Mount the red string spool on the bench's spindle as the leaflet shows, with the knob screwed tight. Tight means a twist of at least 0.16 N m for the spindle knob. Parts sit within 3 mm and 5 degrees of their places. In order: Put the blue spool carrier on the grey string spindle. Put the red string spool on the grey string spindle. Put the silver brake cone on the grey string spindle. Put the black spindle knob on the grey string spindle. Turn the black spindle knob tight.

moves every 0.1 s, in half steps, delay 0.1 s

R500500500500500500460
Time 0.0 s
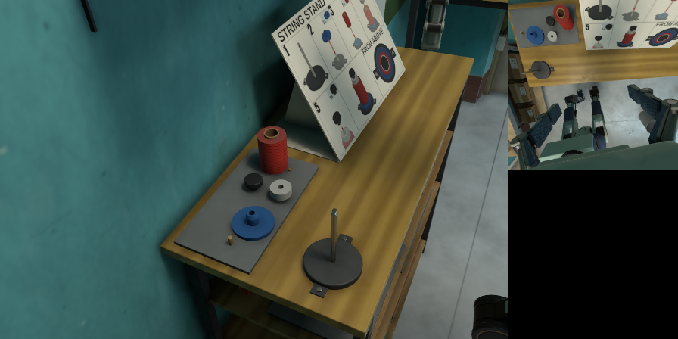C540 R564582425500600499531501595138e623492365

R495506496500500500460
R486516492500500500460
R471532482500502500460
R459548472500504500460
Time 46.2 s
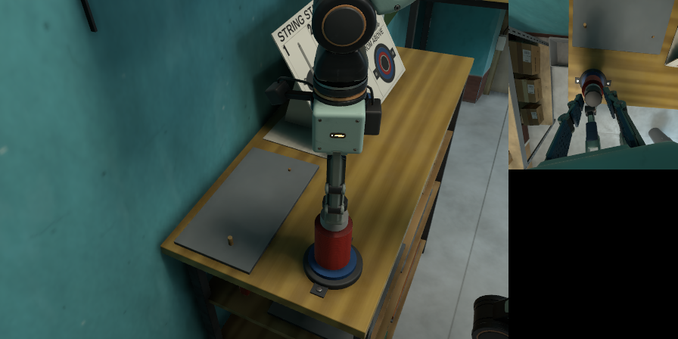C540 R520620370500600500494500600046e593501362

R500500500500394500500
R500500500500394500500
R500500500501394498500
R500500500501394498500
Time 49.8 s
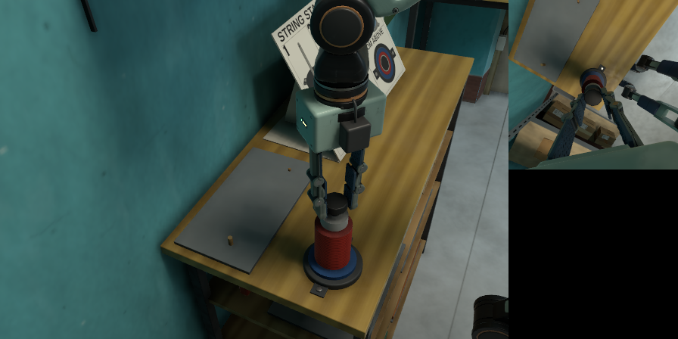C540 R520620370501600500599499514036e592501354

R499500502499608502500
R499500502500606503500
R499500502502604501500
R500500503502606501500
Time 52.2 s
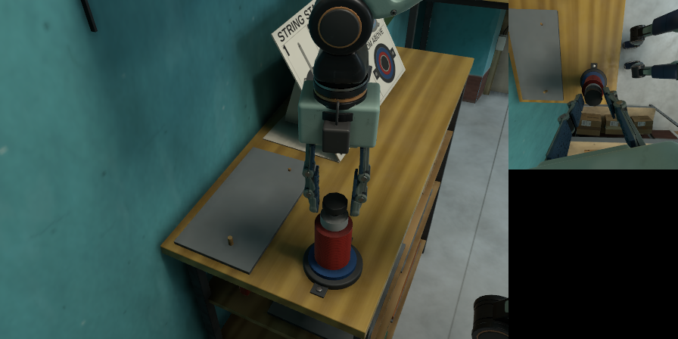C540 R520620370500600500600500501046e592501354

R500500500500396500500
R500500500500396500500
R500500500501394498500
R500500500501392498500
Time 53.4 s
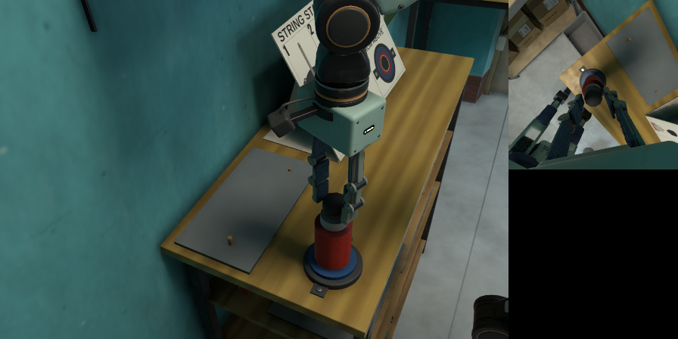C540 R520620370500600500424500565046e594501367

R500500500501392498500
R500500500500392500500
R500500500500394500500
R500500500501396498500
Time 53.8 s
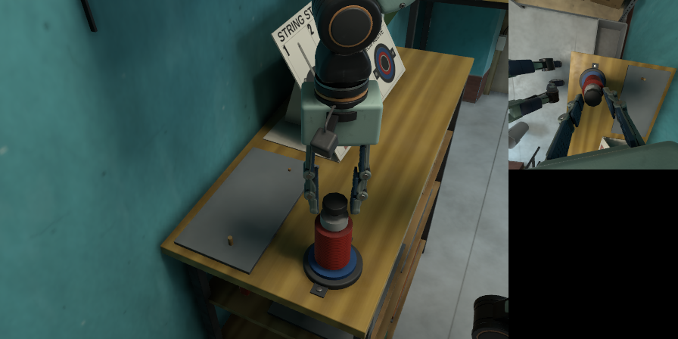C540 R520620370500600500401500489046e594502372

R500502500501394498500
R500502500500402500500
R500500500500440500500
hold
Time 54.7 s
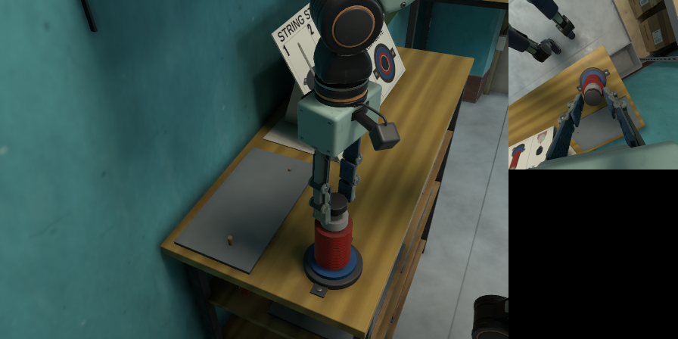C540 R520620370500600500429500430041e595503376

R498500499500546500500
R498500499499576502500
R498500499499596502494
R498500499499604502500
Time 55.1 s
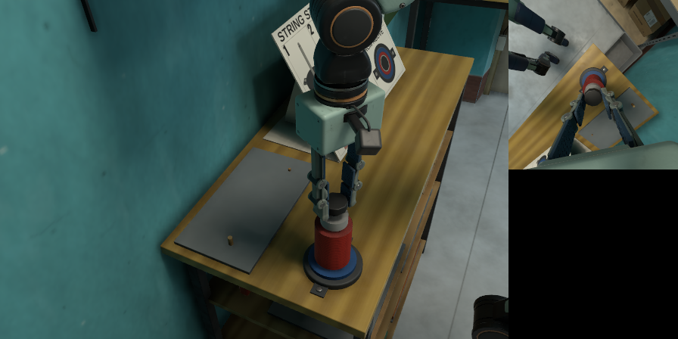C540 R520620371500600500406500466036e594502373

R498500499499606502500
R498500499499606502500
R498500499499608502500
R498500499499608502500
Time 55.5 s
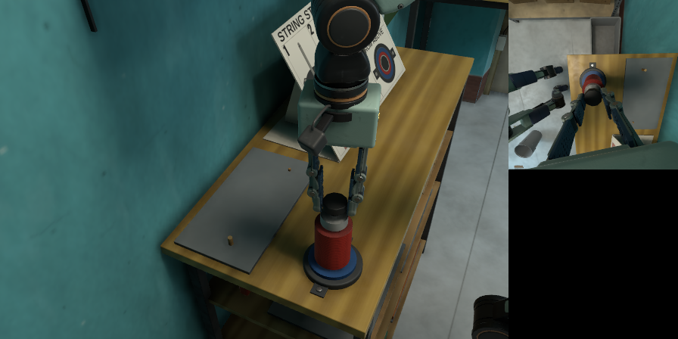C540 R521620371500600500410500544036e594502368

R498500499500606503500
R498500499500606503500
R498500499499608502500
R497500500500606500500
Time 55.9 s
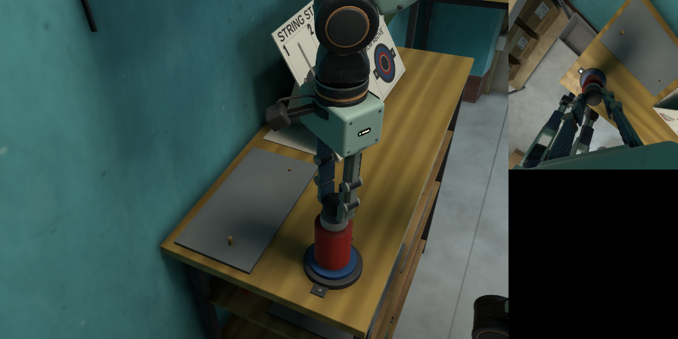C540 R521620371500600500471500596036e593501363

R497500500500604500500
R497500500500606503500
R497500500500608503500
R497500500499604502500
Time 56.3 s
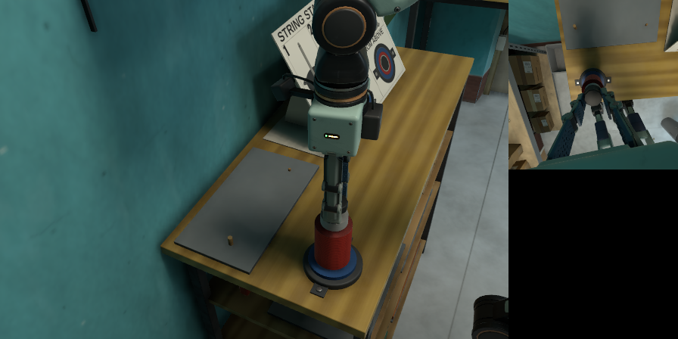C540 R521620370500600500550500586036e593501359

R497500500499604502500
R497500500500608503500
R499500502500606503500
R499500502499608502500
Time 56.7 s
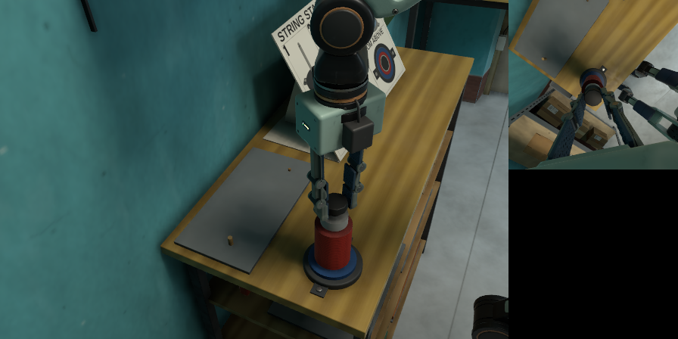C540 R521620370500600500597500524036e592501355

R499500502499608502500
R499500502500604503500
R499500502502606501500
R500500500502604501500
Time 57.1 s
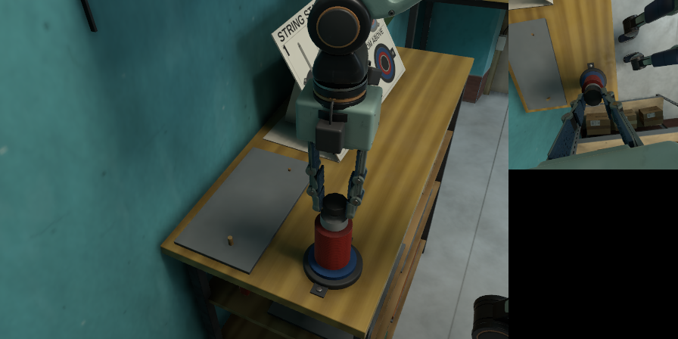C540 R520620370500600499583499445036e591502350

R502500501502604501500
R502500501502606501500
R502500501502604501500
R500500500502596501500
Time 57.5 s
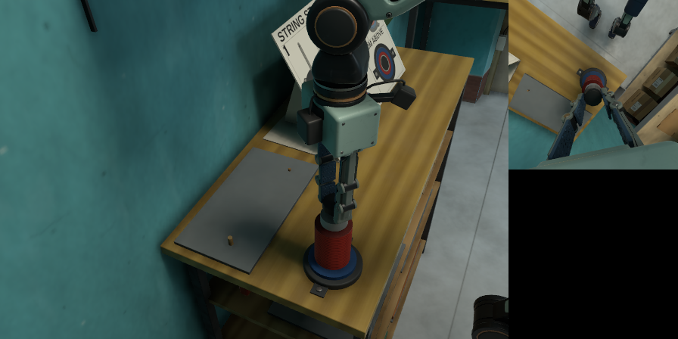C540 R520620370500600499518499402036e590503345

R500500500501560498500
R500500500501522498500
hold
hold
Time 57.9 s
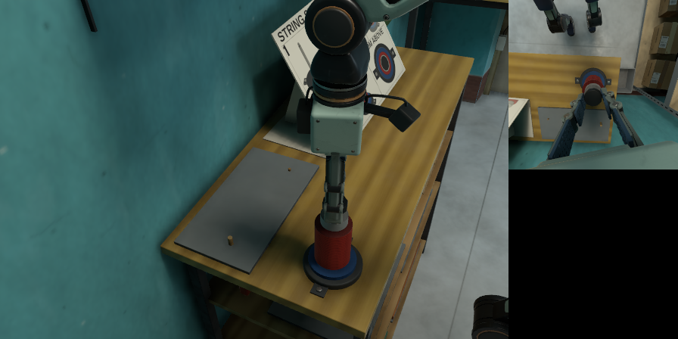C540 R520620371500600499480499402036e589504343

R501500498502494501510
R501500498502482501500
R500500500501452498500
R499500502501422498500
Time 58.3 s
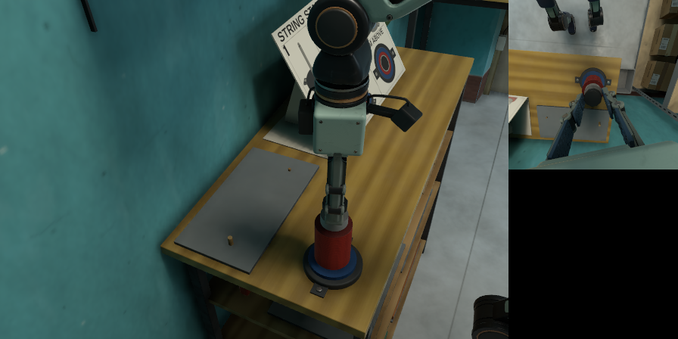C540 R520620370500600500492500400046e590503344

R500500500500406500500
R503500500500398500500
R502500501501394498500
R499500502501396498500
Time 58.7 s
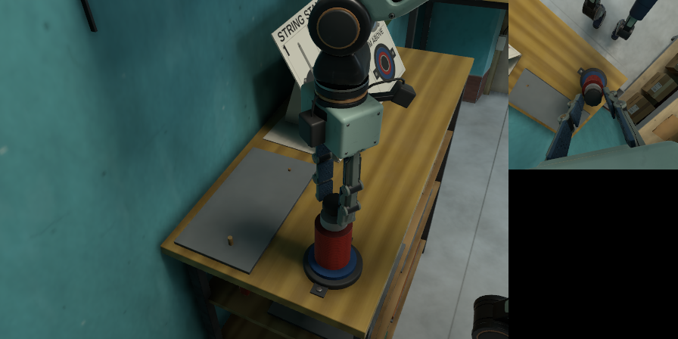C540 R521620370500600500560500420046e591502349

R497500500500392500500
R500500500500392500500
R500500500500394500500
R500500500501394498500
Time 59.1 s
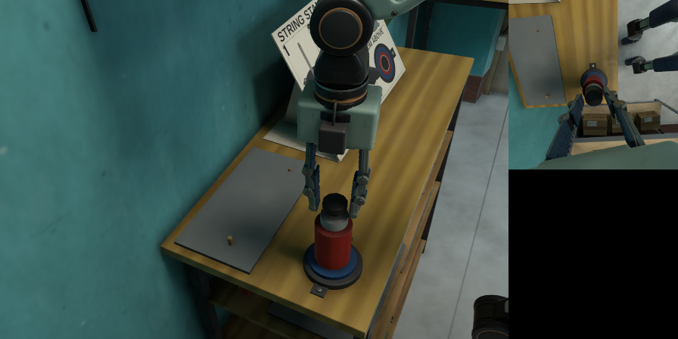C540 R520620370500600500599500490046e592501354

R500500500501394498500
R500498500500394497500
R500500500498392499500
R500500500500392500500
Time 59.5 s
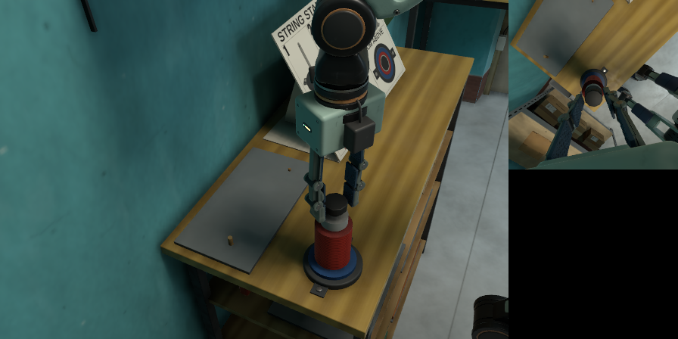C540 R520620370500600500576500565046e592501359

R500500500500396500500
R500500500501394498500
R500500500501394498500
R500500500500396500500
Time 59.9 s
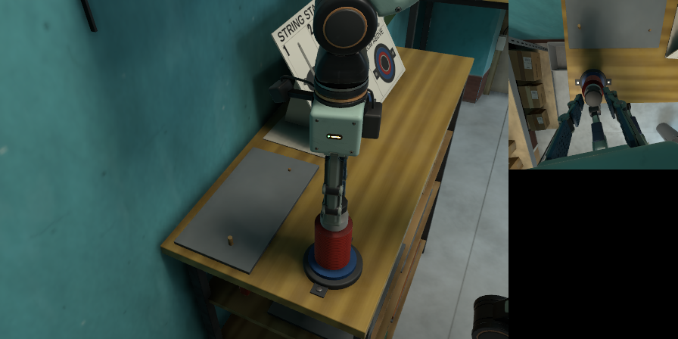C540 R520620370500600500504500600046e593501363

R500500500500396500500
R500500500501394498500
R500500500501392498500
R500500500500394500500
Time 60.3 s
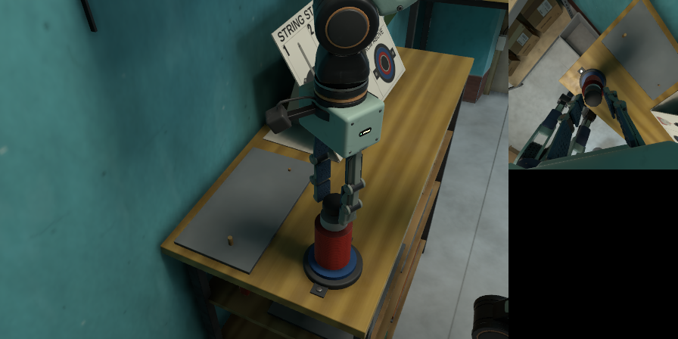C540 R520620370500600500431500572046e594501367

R500500500500392500500
R500502500501394498500
R500502500501394498500
R500500500500394500500
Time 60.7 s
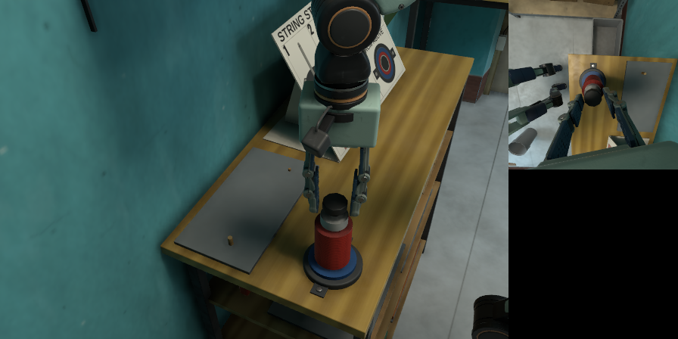C540 R520620370500600500400500499046e594502372

R500500500500394500500
R500500500500400500500
R500500500500440500500
hold
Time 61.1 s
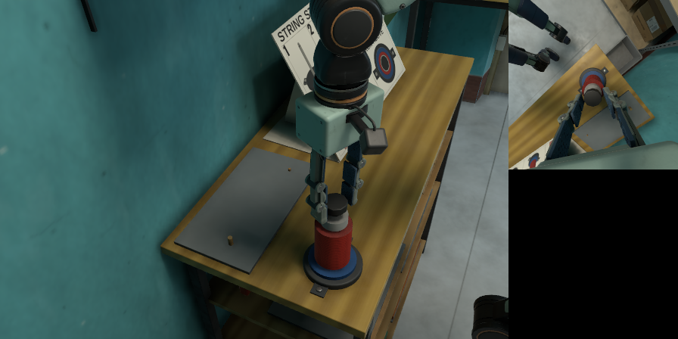C540 R520620370500600500427500431046e595503377

hold
hold
R500500500500508500485
R500500500500518500500
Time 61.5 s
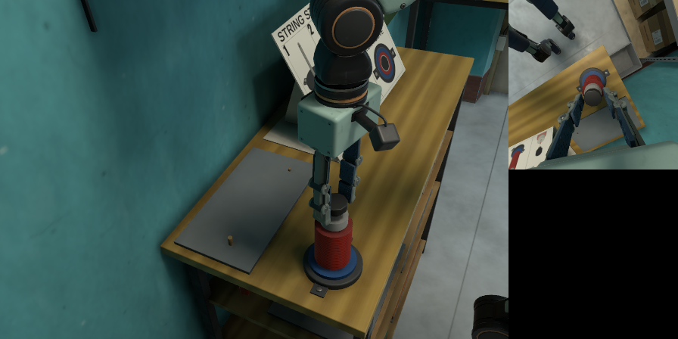C540 R520620370500600500429500429046e595503377

R500500500500548500500
R500500500500576500500
R498500499500594500500
R498500499499604502500
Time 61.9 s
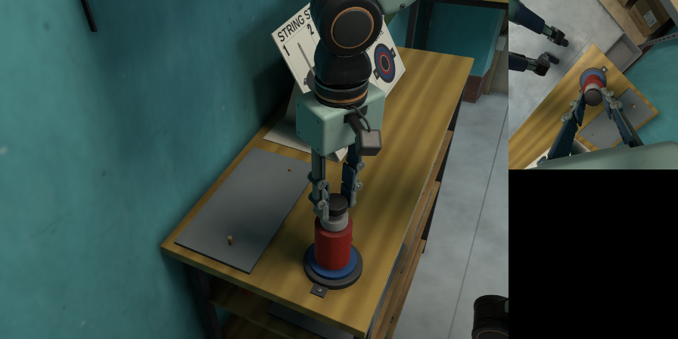C540 R520620371500600500406500466036e594502373

R498500499499606502494
R498500499499608502500
R498500499499608502500
R498500499499608502500
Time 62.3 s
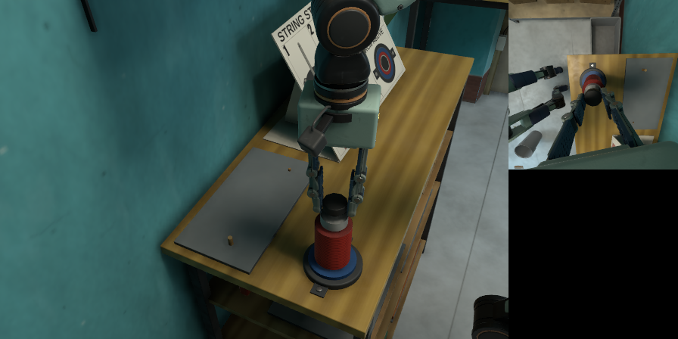C540 R521620371500600500411500545036e594502368

R498500499502604501500
R498500499502606501500
R498500499500606503500
R497500500500606503500
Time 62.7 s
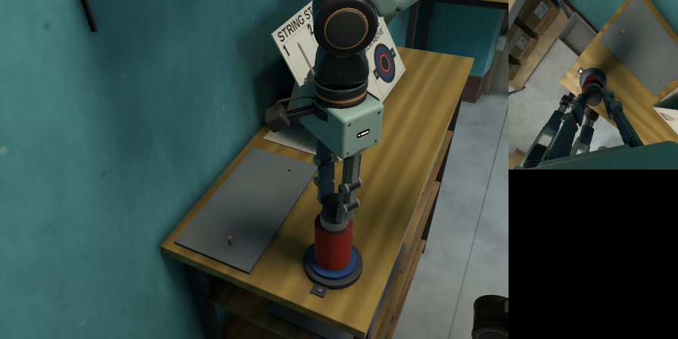C540 R521620370501600500471500596036e593501364

R497500500499606502500
R497500500500606500500
R497500500500606500500
R497500500500606503500
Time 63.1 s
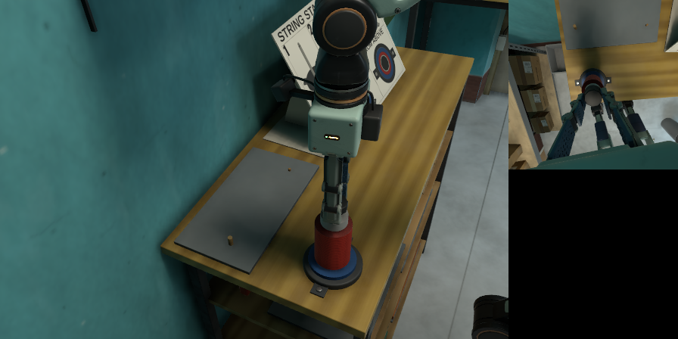C540 R521620370501600500549500587036e592501359

R497500500500608503500
R499500502500608503500
R499500502499604502500
R499500502499606502500
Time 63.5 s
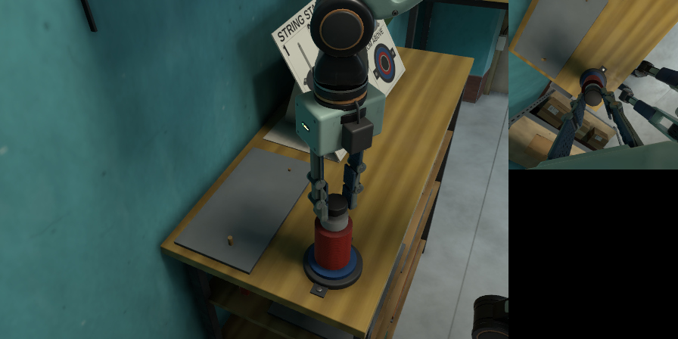C540 R520620370501600500597499523036e591502355

R499500502500606503500
R499500502502606501500
R499500502502606501500
R500500500500604503500
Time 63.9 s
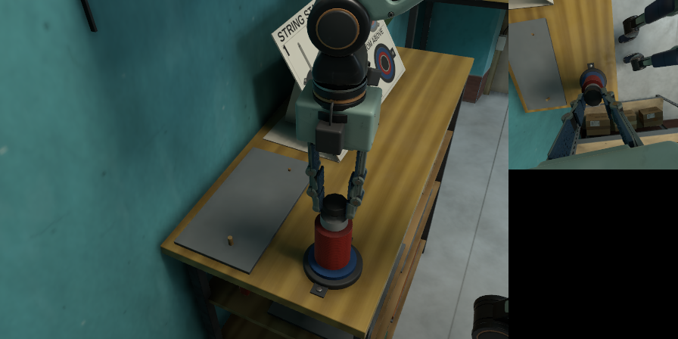C540 R520621370501600499584499445036e590502350

R500500500500606503500
R500500500502608501500
R500500500503608500500
R500500500502596501500
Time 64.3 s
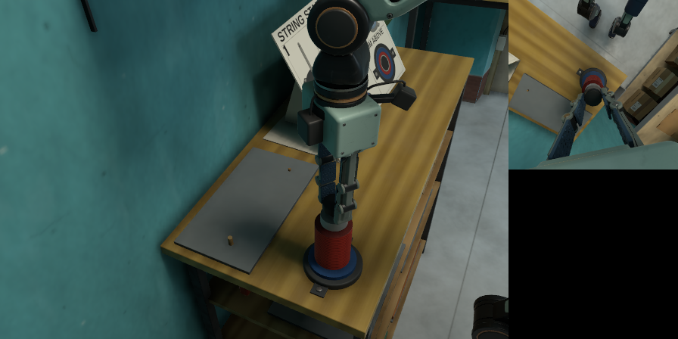C540 R520621370500600499517499401036e590503345

R500500500502558501500
hold
R500500500501502498500
hold
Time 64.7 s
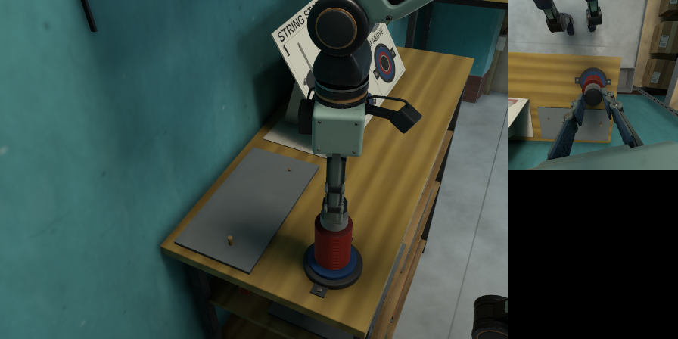C540 R520621370500600500481500402036e589504343

hold
R500500500500494500510
R500500500500482500500
R500500500503454500500
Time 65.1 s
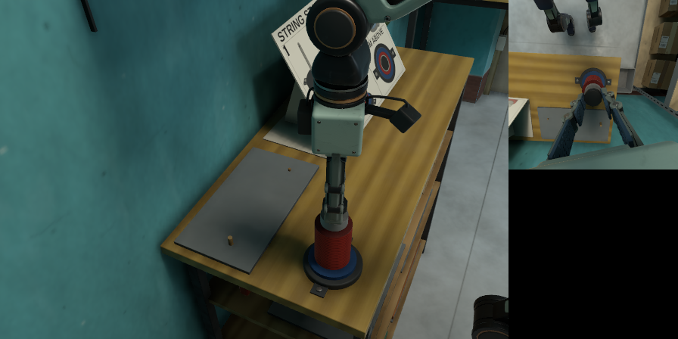C540 R520621370500600499484499401043e589503344

R502500501503424500500
R500500500500408500500
R500500500498400499500
R500500500501396498500
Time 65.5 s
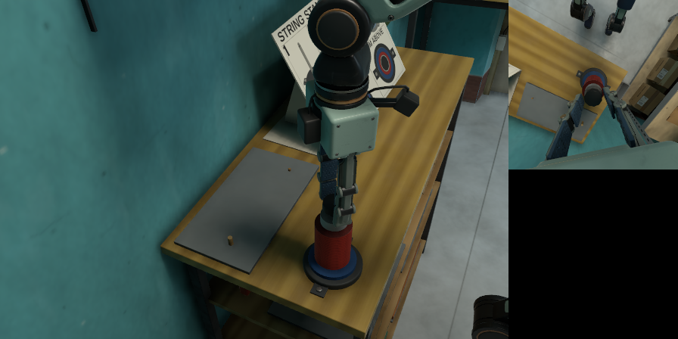C540 R520621371500600500542500409046e590502348

R500500500501396498500
R500500500500394500500
R500500500500394500500
R500500500500398500500
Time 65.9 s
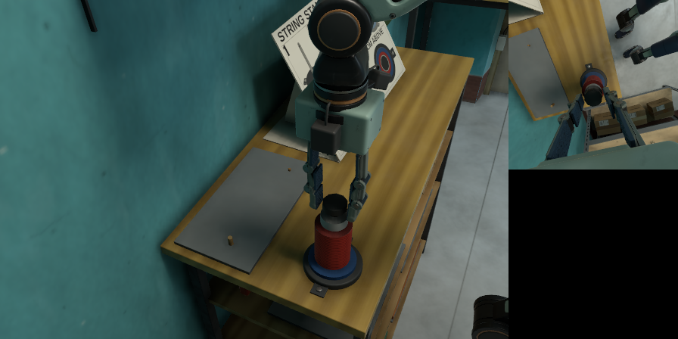C540 R520621371500600500594500467046e591502353

R500500500501396498500
R500500500501398498500
R500500500498396499500
R500500500498394499500
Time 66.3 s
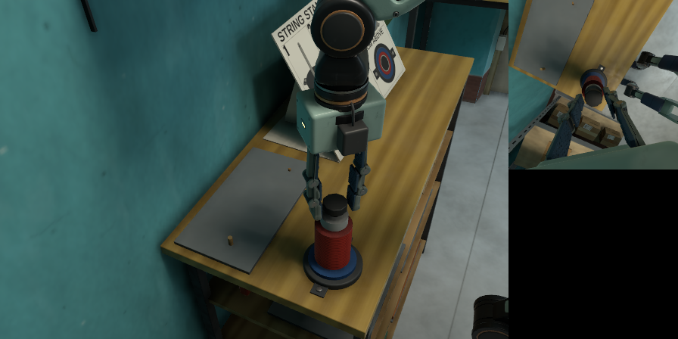C540 R520621370500600500589500545046e592501357

R500500500500396500500
R500500500501396498500
R500500500501398498500
R500500500500396500500
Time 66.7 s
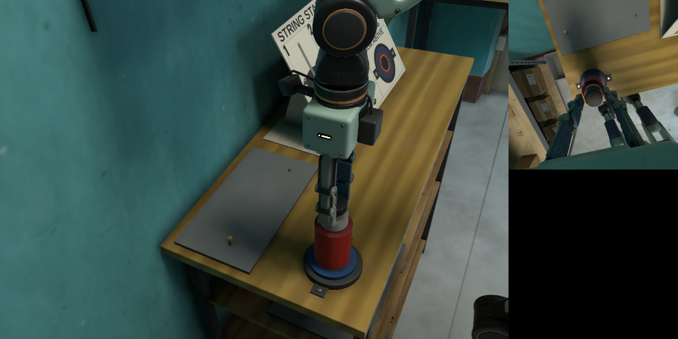C540 R520621370500600500530500595046e593501362

R500500500500396500500
R500500500501396498500
R500500500501396498500
R500500500500398500500
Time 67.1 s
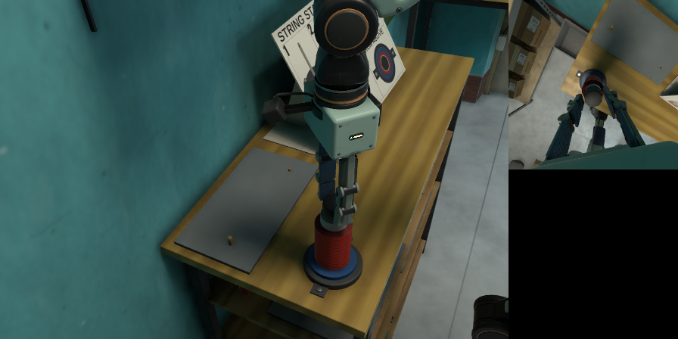C540 R520621370500600500453500588046e593501366

R500500500500396500500
R500500500501396498500
R500500500501396498500
R500500500500398500500
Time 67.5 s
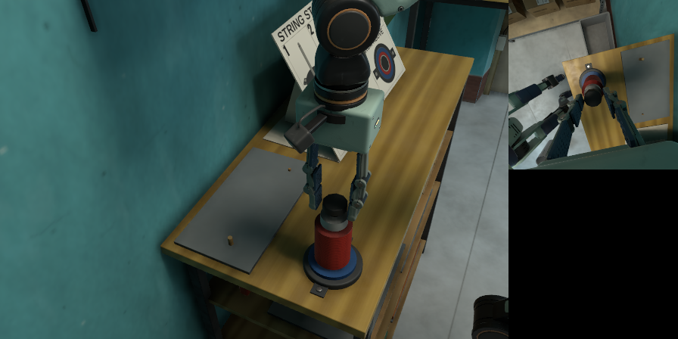C540 R520620370500600500404500527046e594502370

R500502500500396500500
R500502500500396500500
R500500500501398498500
R500500500501396498500
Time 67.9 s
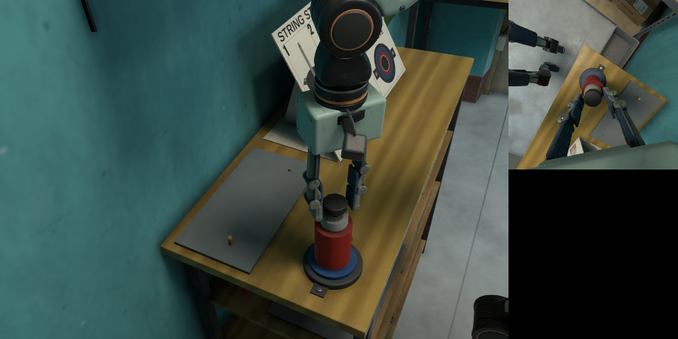C540 R520621370500600500414500450046e594503376

R500500500500406500500
R500500500500442500500
R500500500500478500500
hold
